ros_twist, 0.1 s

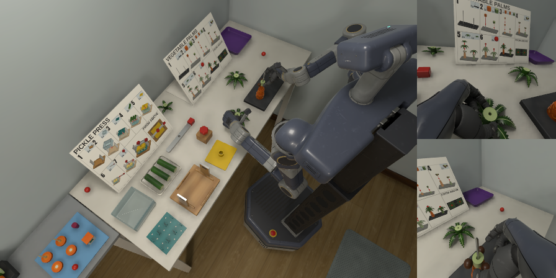R 477 -135 147, 41 39 -82, 69 -73 0, 36, tips 15 11 124, 15 82 126, 6 43 74, -10 40 65, -22 40 58. L 456 71 43, 20 -71 -68, -96 -27 0, 16, tips 15 -25 124, 15 -66 126, 7 -44 67, -9 -40 59, -21 -40 54. Base. Camera -77 639 1170, 40 -28 -87, -63 -78 -3

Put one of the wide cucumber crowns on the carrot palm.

right_twist: {linear: {x: 0.021, y: -0.061, z: 0.040}, angular: {x: 0.11, y: -0.11, z: 0.53}}
right_gripper: {position: 0.032}
right_thumb: {thumb_x: 0.000, thumb_y: -0.066, thumb_z: 0.000}
right_index: {index_x: 0.000, index_y: 0.039, index_z: 0.000}
right_middle: {middle_x: 0.000, middle_y: 0.000, middle_z: 0.021}
right_ring: {ring_x: 0.000, ring_y: -0.008, ring_z: 0.017}
right_little: {little_x: 0.002, little_y: -0.003, little_z: 0.020}
left_twist: {linear: {x: 0.001, y: -0.010, z: 0.097}, angular: {x: 0.00, y: 0.00, z: 0.00}}
left_gripper: {position: 0.001}
left_thumb: {thumb_x: 0.000, thumb_y: 0.000, thumb_z: 0.000}
left_index: {index_x: 0.000, index_y: 0.000, index_z: 0.000}
left_middle: {middle_x: 0.000, middle_y: 0.000, middle_z: 0.000}
left_ring: {ring_x: 0.000, ring_y: 0.000, ring_z: 0.000}
left_little: {little_x: 0.000, little_y: 0.000, little_z: 0.000}
cmd_vel: {linear: {x: 0.000, y: 0.000}, angular: {z: 0.00}}
